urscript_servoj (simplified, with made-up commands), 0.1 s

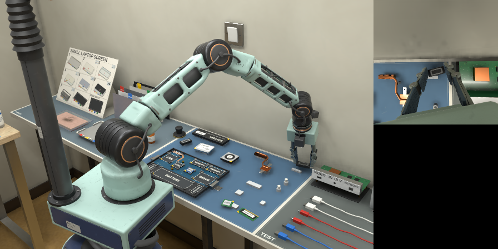R joints 17 60 -25 75 53 40 -70, 638 -317 827, 35 1 -94, 6 -100 1, 49. Torso joints 362. Base. Camera -665 -659 1655, 75 49 -45, 52 -85 -6
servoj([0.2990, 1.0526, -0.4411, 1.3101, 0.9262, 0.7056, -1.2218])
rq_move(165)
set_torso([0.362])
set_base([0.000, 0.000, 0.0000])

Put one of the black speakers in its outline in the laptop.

servoj([0.2060, 0.9200, -0.4716, 1.5318, 0.9558, 0.6006, -1.1246])
rq_move(175)
set_base([0.000, 0.000, 0.0001])
